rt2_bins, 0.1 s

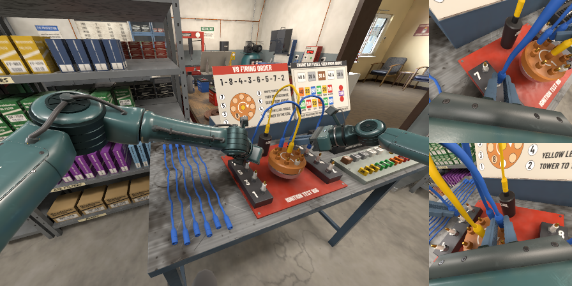R 591 -335 1027, 61 61 -51, 71 -70 1, 14. L 543 -150 999, 59 -39 -70, -55 -83 0, 14. Base. Camera 118 -5 1344, 83 -4 -55, -5 -100 0

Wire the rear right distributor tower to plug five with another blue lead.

0 128 128 124 128 128 128 254 128 128 124 128 128 128 255 128 128 128
